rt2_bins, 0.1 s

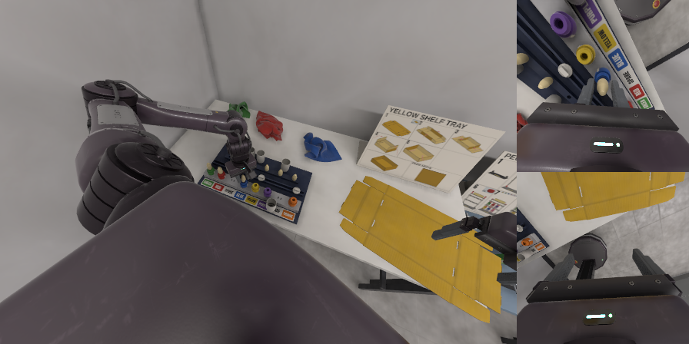R 452 -239 1140, 0 0 -100, 0 -100 0, 110. L 335 364 900, 0 0 -100, -94 33 0, 31. Base. Head 44 57. Camera 106 50 1542, 39 38 -84, 69 -72 0

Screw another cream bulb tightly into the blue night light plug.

0 128 128 128 128 128 128 0 128 128 128 128 128 174 182 128 128 128 128 128
